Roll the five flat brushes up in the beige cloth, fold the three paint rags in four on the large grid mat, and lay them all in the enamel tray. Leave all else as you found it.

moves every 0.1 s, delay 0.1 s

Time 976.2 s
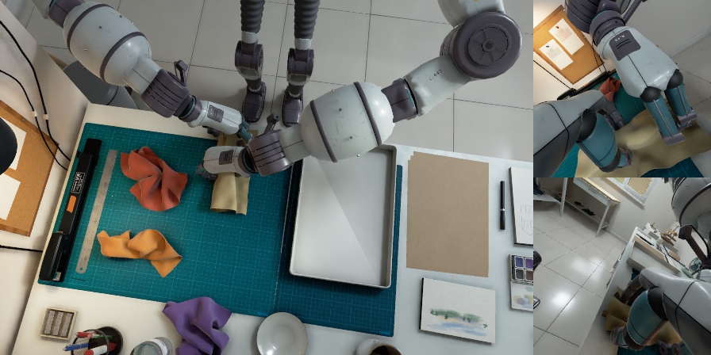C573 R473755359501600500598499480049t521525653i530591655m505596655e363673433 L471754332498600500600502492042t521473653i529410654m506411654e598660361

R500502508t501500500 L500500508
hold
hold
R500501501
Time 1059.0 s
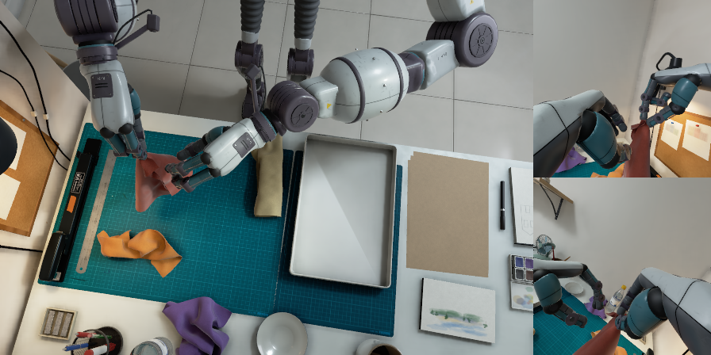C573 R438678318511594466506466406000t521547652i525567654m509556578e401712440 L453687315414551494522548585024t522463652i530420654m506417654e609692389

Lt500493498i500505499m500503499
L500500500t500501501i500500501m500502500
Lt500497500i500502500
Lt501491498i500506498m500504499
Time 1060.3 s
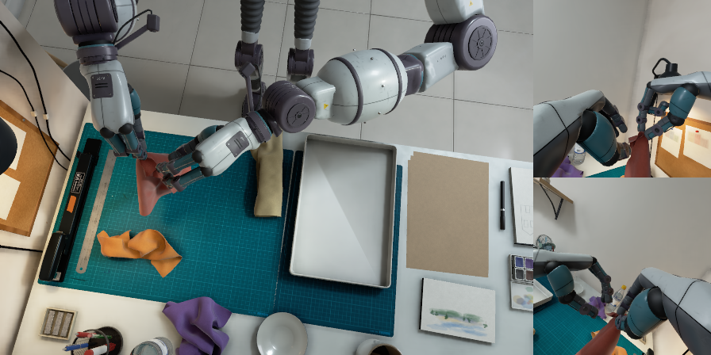C573 R438678318511594466506466406000t521547652i525567654m509556578e401712440 L451682313414551492523551583022t521463653i530421654m506420655e607691386

L501509502490499514500
L500506502490499514500i500501500m500501500
L500506502490498514500
L500508502490498515500m500501500
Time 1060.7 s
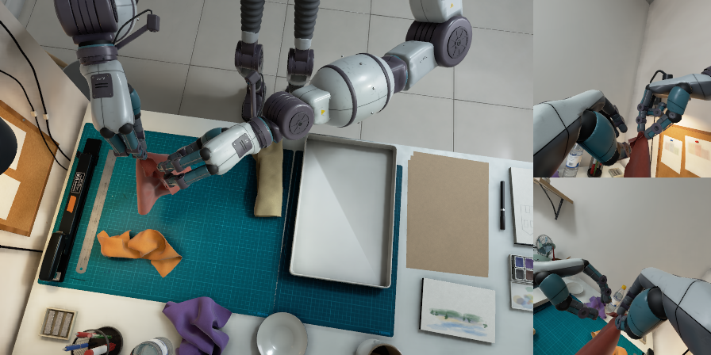C573 R438678318511594466506466406000t521547652i525567654m509556578e401712440 L452683313408537487515563576021t521462653i530421654m506421655e600705399

L500509501490498515500
L500507501490498514500t500499500i500501500m500501500
L500507501490498514500
L499507501490499514500
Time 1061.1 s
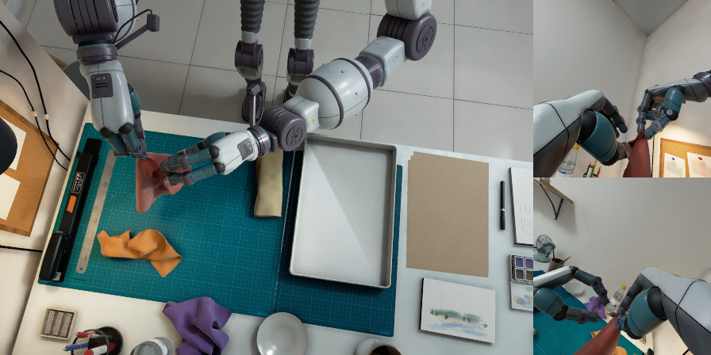C573 R438678318511594466506466406000t521547652i525567654m509556578e401712440 L452685313403514480497576565019t521462653i530422654m506422655e587718413

L495505499494499509500
L492502498
L490499497
L490499498
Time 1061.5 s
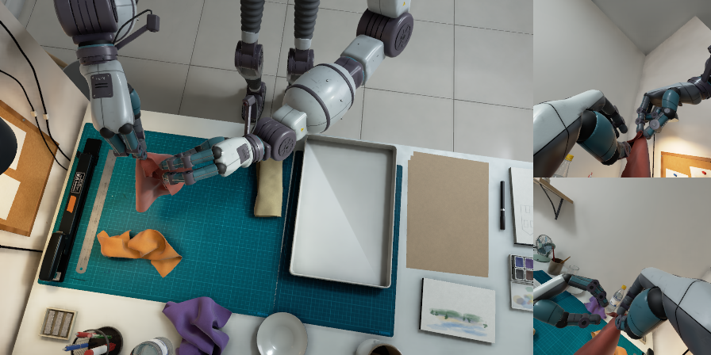C573 R438678318511594466506466406000t521547652i525567654m509556578e401712440 L450686313402499478487580558018t521461653i530423654m506423655e577723419

L490499498
L490500498t500499500i500501500m500501500
L490500497500500500500
L491499497
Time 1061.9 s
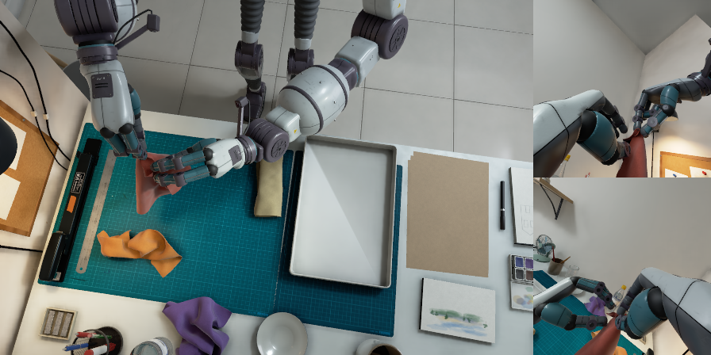C573 R438678318511594466506466406000t521547652i525567654m509556578e401712440 L446686312402499478486580558018t521461653i530423654m506423655e573723417

L494499498
hold
hold
hold
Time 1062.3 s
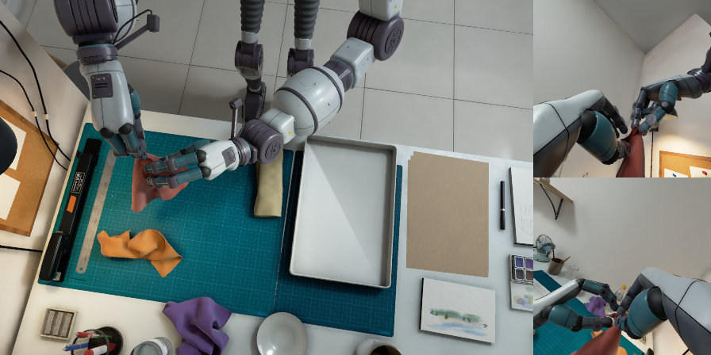C573 R438678318511594466506466406000t521547652i525567654m509556578e401712440 L443686311402499478486580558016t521460653i530424654m506424655e571722416

hold
hold
hold
hold
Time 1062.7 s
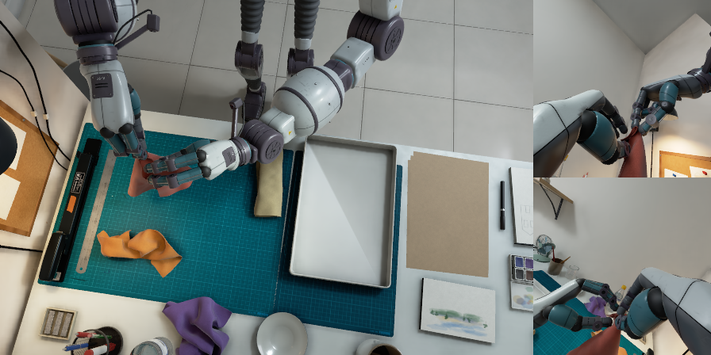C573 R438678318511594466506466406000t521547652i525567654m509556578e401712440 L443686311402499478486580558016t521460653i530424654m506424655e571722416

hold
hold
hold
hold
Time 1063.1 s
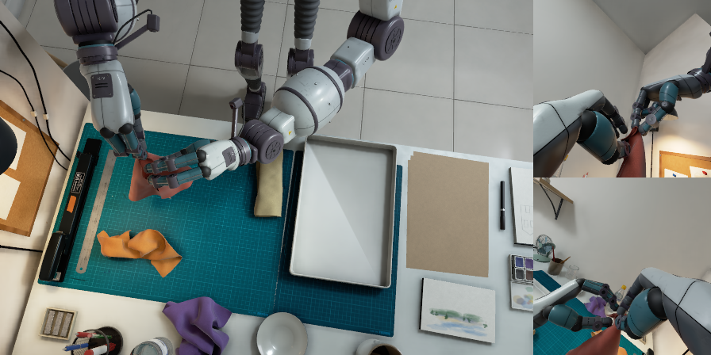C573 R438678318511594466506466406000t521547652i525567654m509556578e401712440 L443686311402499478486580558016t521460653i530424654m506424655e571722416

hold
hold
hold
hold
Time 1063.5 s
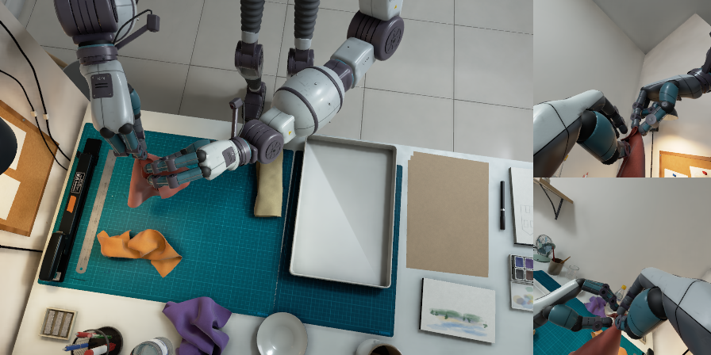C573 R438678318511594466506466406000t521547652i525567654m509556578e401712440 L443686311402499478486580558016t521460653i530424654m506424655e571722416

hold
hold
hold
hold
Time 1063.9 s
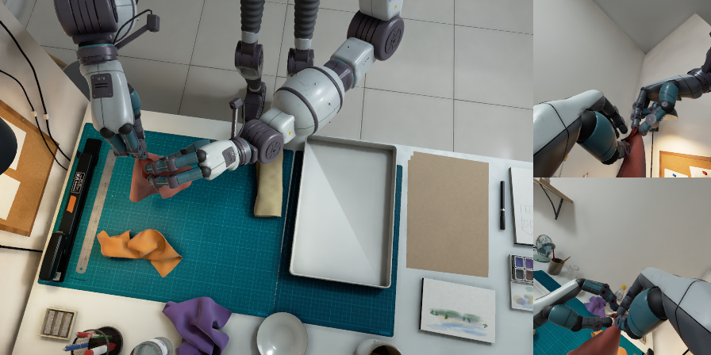C573 R438678318511594466506466406000t521547652i525567654m509556578e401712440 L443686311402499478486580558016t521460653i530424654m506424655e571722416

hold
hold
hold
hold
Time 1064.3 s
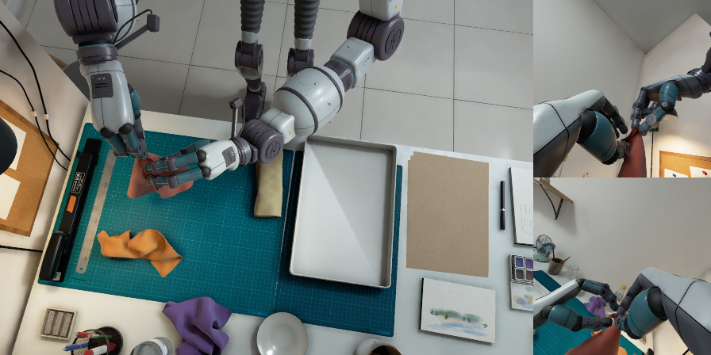C573 R438678318511594466506466406000t521547652i525567654m509556578e401712440 L443686311402499478486580558016t521460653i530424654m506424655e571722416

hold
hold
hold
hold
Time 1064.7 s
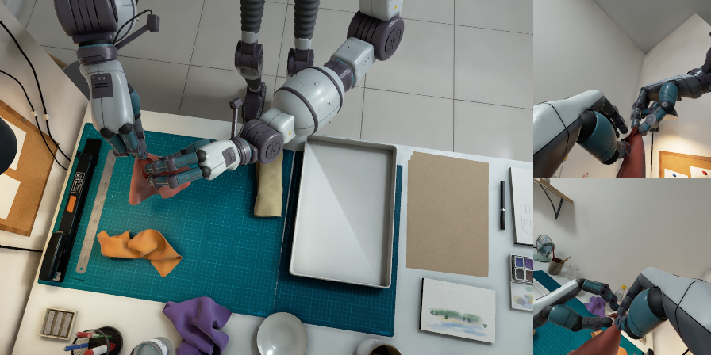C573 R438678318511594466506466406000t521547652i525567654m509556578e401712440 L443686311402499478486580558016t521460653i530424654m506424655e571722416

hold
hold
hold
hold
